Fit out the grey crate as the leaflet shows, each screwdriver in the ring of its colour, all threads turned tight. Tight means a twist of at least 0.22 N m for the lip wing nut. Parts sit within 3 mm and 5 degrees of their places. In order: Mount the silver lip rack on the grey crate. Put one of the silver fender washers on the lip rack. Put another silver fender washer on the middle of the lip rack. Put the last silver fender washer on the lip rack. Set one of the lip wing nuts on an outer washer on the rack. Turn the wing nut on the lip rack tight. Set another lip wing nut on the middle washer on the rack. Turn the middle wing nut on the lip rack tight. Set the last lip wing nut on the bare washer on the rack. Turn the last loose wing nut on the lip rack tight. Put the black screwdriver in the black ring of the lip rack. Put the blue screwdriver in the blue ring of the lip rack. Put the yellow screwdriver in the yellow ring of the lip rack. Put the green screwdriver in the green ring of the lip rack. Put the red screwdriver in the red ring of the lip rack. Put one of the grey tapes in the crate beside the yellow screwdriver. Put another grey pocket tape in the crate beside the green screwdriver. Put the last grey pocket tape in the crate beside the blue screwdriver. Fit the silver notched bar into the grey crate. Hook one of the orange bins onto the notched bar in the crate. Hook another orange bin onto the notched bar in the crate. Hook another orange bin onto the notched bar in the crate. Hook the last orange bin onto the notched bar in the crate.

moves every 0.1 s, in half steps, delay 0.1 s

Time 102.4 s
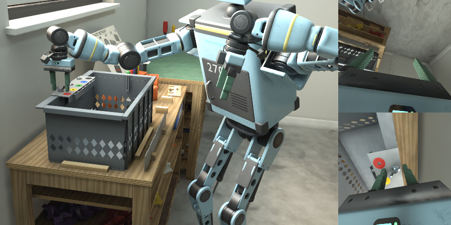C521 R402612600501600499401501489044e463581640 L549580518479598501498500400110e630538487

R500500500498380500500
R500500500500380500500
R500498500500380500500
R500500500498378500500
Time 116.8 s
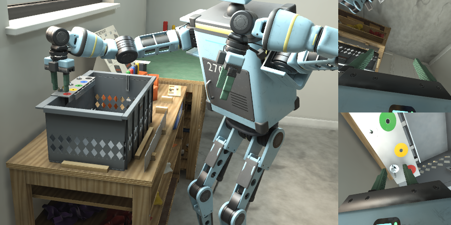C521 R402612600501600498598499480044e460576648 L549580518479598501498500400110e630537487

R500500500500388500500
R500500500498388500500
R500500500498388500500
R500500500500388500500
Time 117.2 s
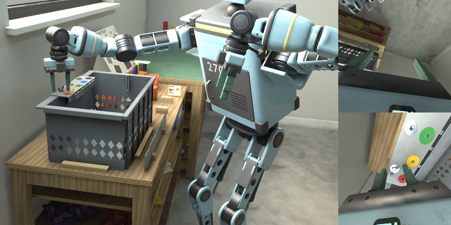C521 R402612600501600498581500559044e459574649 L549580518479598501498500400110e630537487

R500500500500388500500
R500500500498388500500
R500500500498392500500
R500500500500410500500
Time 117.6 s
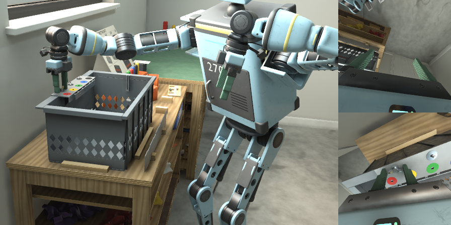C521 R402612600501600498511502599044e459573650 L549580518479598501498500400110e630537487

R500500500500438500462
R498500500500488500500
R500500500500538500500
R500500498500578500500
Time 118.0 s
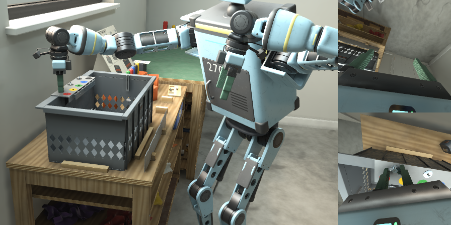C521 R402612600501600498482502598016e459573650 L549580518479598501498500400110e630537487

R502500498500602500500
R502500498500610500500e500502498
R502500498500612500500
R502500498502614500500
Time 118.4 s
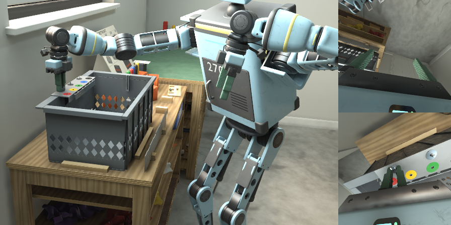C521 R402612600501600498553501585012e459574650 L549580519479598501498500400110e630537487

R502498498502612500500
R502498498500614500500
R502498498500612500500
R502498498500614500500
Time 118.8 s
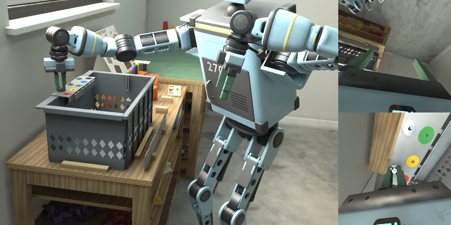C521 R402612600501600498598500518012e460576648 L549580518479598501498500400110e630537487

R500500500500486500500
hold
hold
hold
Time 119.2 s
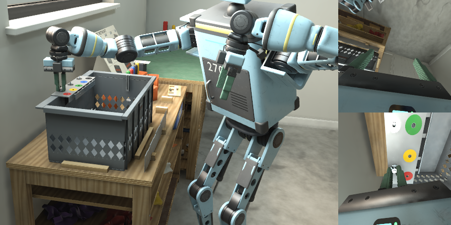C521 R402612600501600498599500514012e460575648 L549580518479598501498500400110e630537487

hold
R500500500500500500532
hold
hold
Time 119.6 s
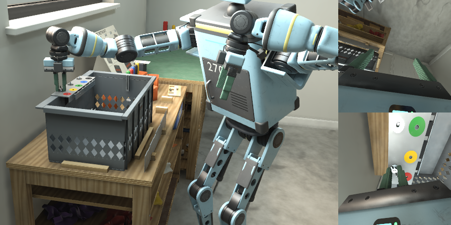C521 R402612600501600498599500514031e460576648 L549580518479598501498500400110e630537487

hold
R500496500
R502476502
R505454505
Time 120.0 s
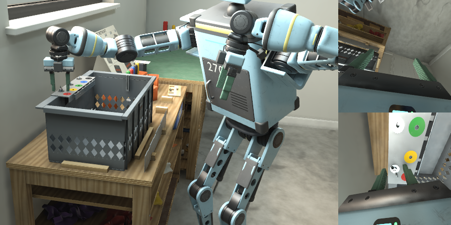C521 R402610600501600498599500514044e460575648 L549580518479598501498500400110e630537487

R518448532500502500500
R534458564500504500500e487514588
R548478591500510500500e491516632
R560494605500516498500e501510647
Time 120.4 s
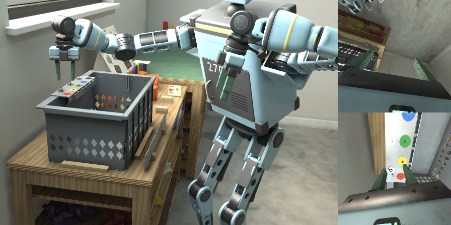C521 R408601612499600498599501510044e458576665 L549580518479598501498500400110e630537487

R565504613500520498500e514500655
R567508614500524498500e524478658
R570510618502528498500e540470654
R570510618502528498500e553470642
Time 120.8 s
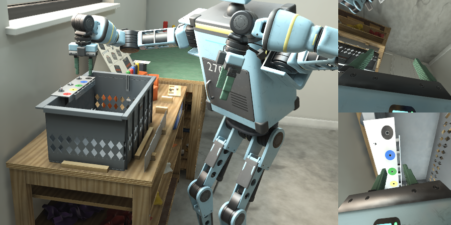C521 R422602636499600499600501493044e463573698 L549580518479598501498500400110e630537487

R570508618500528498500
R570510620500528498500
R568506618500528498500
R570508618500528498500
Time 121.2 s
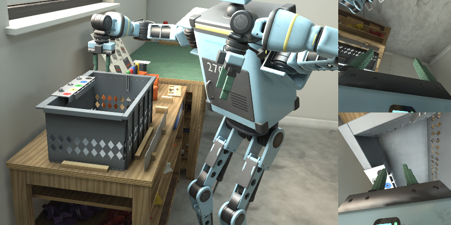C521 R436604662499600499596501473044e480561726 L549580518479598501498500400110e630537487

R570508618500528498500
R570508618500528498500
R567514614500528498500e619406547
R565522617500528500500e617428533
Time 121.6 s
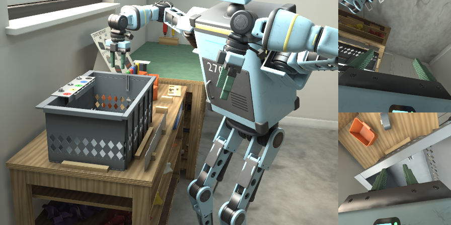C521 R451607687499600499588500453044e506537741 L549580518479598501498500400110e630537487

R563530613500528500500e608444522
R565540613500528498500e598456512
R564544609500526498500e586470507
R562550609502524500500e577480504
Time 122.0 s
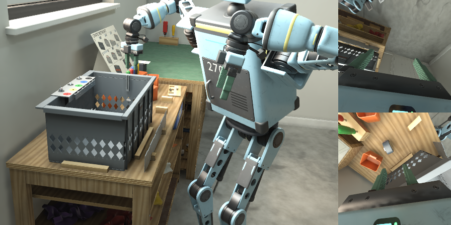C521 R464615711500600499577499436044e527528744 L549580518479598501498501400110e630537487

R560548607502524500500e567488502
R562550607500526500500e559494501
R564550607500526500500e553502501
R562550609502526500500e547510504
